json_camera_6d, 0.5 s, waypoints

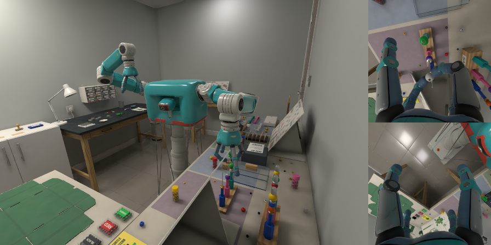R -297 -191 1000, 5 95 29, 85 12 -51, 126, tips 0 -73 123, 72 0 123, 0 72 123, -72 0 123. L 162 142 633, 4 96 29, 100 -6 6, 12, tips 0 13 110, 82 0 119, 0 -12 111, -86 0 117. Base. Camera 496, -5 -95 -29
{"right": {"position": [-0.297, -0.191, 1.000], "rotation": [0.526, -0.275, 0.805, 0.849, 0.117, -0.514], "gripper": 0.126, "thumb": [0.000, -0.073, 0.123], "index": [0.072, 0.000, 0.123], "middle": [0.000, 0.072, 0.123], "ring": [-0.072, 0.000, 0.123]}, "left": {"position": [0.162, 0.142, 0.633], "rotation": [-0.071, -0.283, 0.956, 0.997, -0.059, 0.056], "gripper": 0.012, "thumb": [0.000, 0.013, 0.110], "index": [0.082, 0.000, 0.119], "middle": [0.000, -0.012, 0.111], "ring": [-0.086, 0.000, 0.117]}, "base": [0.000, 0.000, 0.000]}

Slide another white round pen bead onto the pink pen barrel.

{"right": {"position": [-0.297, -0.190, 1.000], "rotation": [0.525, -0.274, 0.805, 0.850, 0.117, -0.514], "gripper": 0.126, "thumb": [0.000, -0.073, 0.123], "index": [0.072, 0.000, 0.123], "middle": [0.000, 0.072, 0.123], "ring": [-0.072, 0.000, 0.123]}, "left": {"position": [0.163, 0.169, 0.640], "rotation": [-0.071, -0.283, 0.956, 0.997, -0.059, 0.056], "gripper": 0.000, "thumb": [0.000, 0.010, 0.109], "index": [0.081, 0.000, 0.120], "middle": [0.000, -0.007, 0.108], "ring": [-0.086, 0.000, 0.117]}, "base": [0.000, 0.000, 0.000]}
